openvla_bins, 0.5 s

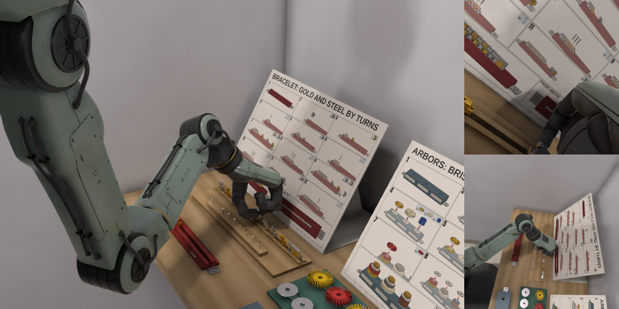R 62 143 1337, 8 94 33, 92 -20 35, 0, tips 22 45 128, 25 66 130, 8 53 83, -14 49 74. Camera 756, -2 -89 -45

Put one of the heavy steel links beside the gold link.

66 118 109 123 129 126 0 128 128 128 128 128 128 128 128 124 128 129 124
